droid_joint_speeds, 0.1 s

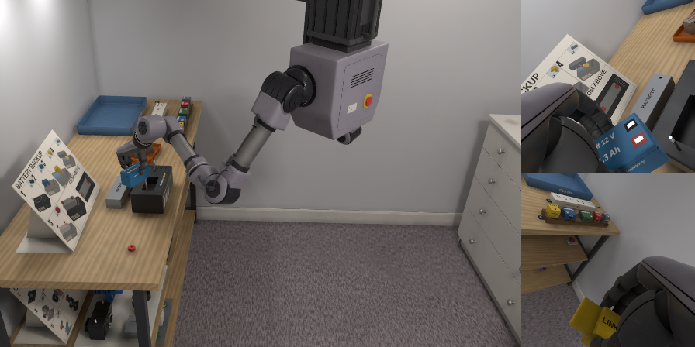R joints 10 16 126 6 -100 20, 469 -350 281, -1 0 -100, 97 -26 0, 28, tips 15 25 124, 22 68 126, 5 68 125, -12 43 56, -28 40 51. L joints 10 28 107 18 -80 19, 522 423 222, 0 0 -100, -98 -21 0, 39, tips 15 -19 124, 23 -73 126, 5 -73 125, -12 -43 55, -28 -40 50. Torso joints 789. Base. Camera -809 1294 1099, 56 -66 -50, -74 -67 4

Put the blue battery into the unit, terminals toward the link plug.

[0.00, 0.02, 0.00, 0.02, 0.00, 0.01, 0.87, 0.000, 0.000, 0.000, 0.000, 0.000, 0.000, 0.000, 0.000, 0.000, 0.000, 0.000, 0.000, 0.000, 0.000, 0.000, 0.52, -1.10, -0.43, -1.42, -0.23, 0.24, 0.75, 0.000, 0.000, 0.000, 0.000, 0.000, 0.000, 0.000, 0.000, 0.000, 0.000, 0.000, 0.000, 0.000, 0.000, 0.000, 0.000, 0.000, 0.000, 0.00]
